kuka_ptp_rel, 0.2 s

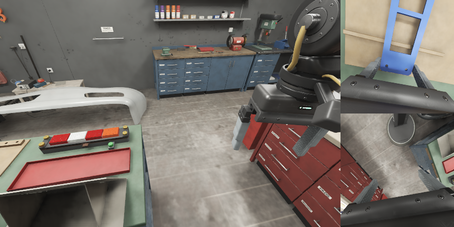R joints 164 21 -127 126 -43 52 -165, 353 -158 426, 0 0 -100, 0 100 0, 110. L joints 92 81 -128 44 -62 18 -14, 270 858 46, -4 13 -99, 96 29 0, 83. Torso joints 854. Base. Camera 138 12 645, 80 10 -59, 12 -99 0

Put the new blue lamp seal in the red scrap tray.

R: PTP_REL {A1 -0.22, A2 -0.13, A3 -0.19, A4 -0.30, A5 -0.07, A6 -0.03, A7 -0.32}
L: PTP_REL {A1 3.19, A2 -1.55, A3 2.53, A4 3.41, A5 -4.45, A6 -4.52, A7 2.83}
L: GRIP(73.5)
